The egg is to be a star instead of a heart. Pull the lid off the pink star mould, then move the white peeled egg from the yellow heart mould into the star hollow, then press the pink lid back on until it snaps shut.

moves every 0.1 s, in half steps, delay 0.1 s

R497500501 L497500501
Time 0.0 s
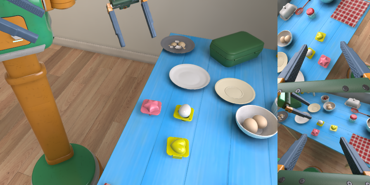C543 R447559363578561515510513401080e372557330 L499585392531573439406513467080e462559473

R497504501 L497504501
R497516501e500516500 L497514501e500516500
R496532500e500532500 L497530501e500534500
R496544500e500544500 L497544501e500544500
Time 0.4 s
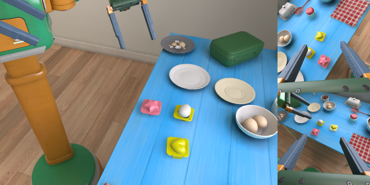C543 R447562363578561515510513401080e372559330 L499587392531573439406512467080e462560473

R497552501e498550499 L498554499e495546502
R497552501e500550500 L497552501e497546501
R497542501e502544501 L496542500e500544500
R497542501e500542500 L496540500e500544500
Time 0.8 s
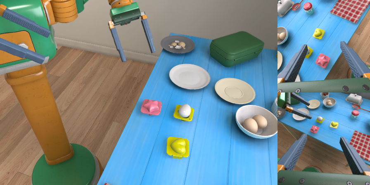C543 R447572363578561515510513401080e371569330 L499598392531573439406512467080e462570473

R497544501e500542500 L497542501e500544500
R497544501e500544500 L497542501e500544500
R497540501e502542501 L497540501e503544499
R496532500e504536501 L497532501e505542498
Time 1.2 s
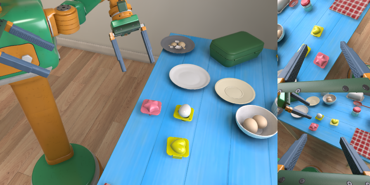C543 R447582363578561515510513401080e371579330 L499608392531573439406512467080e462579473

R496518500e504520501 L497518501e503526499
R497504501
hold
hold
